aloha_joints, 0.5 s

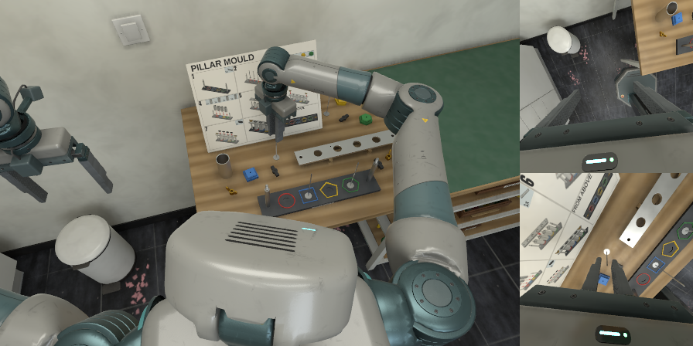R joints 86 26 -83 89 -94 95 -57, 655 -110 122, 0 0 -100, -87 -50 0, 25. L joints 112 68 -76 127 -62 111 -115, 402 359 330, 0 0 -100, 0 -100 0, 128. Torso joints 713. Base. Camera 3 -10 897, 55 -3 -83, -13 -99 -5
[1.949, 1.192, -1.331, 2.219, -1.078, 1.938, -2.003, 1.00, 1.501, 0.447, -1.448, 1.555, -1.636, 1.661, -0.991, 0.19, 0.713, 0.000, 0.000, 0.000]

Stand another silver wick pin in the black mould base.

[1.949, 1.192, -1.331, 2.219, -1.078, 1.938, -2.003, 1.00, 1.500, 0.446, -1.449, 1.553, -1.637, 1.661, -0.992, 0.00, 0.713, 0.000, 0.000, 0.000]
